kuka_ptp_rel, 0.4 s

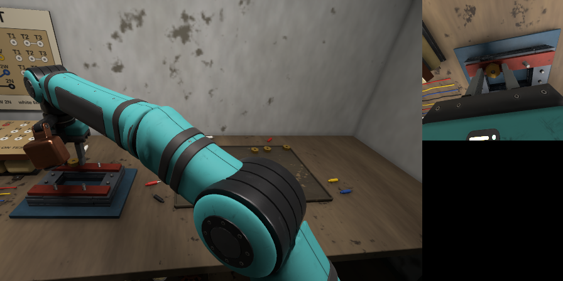R joints -60 39 50 0 91 -132, 538 838 76, 0 0 -100, 22 -98 0, 40. Camera 53 405 465, 87 6 -48, 11 -99 7

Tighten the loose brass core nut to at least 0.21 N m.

PTP_REL {A1 0.00, A2 -0.11, A3 0.28, A4 0.02, A5 -0.14, A6 -0.16}
GRIP(0.1)
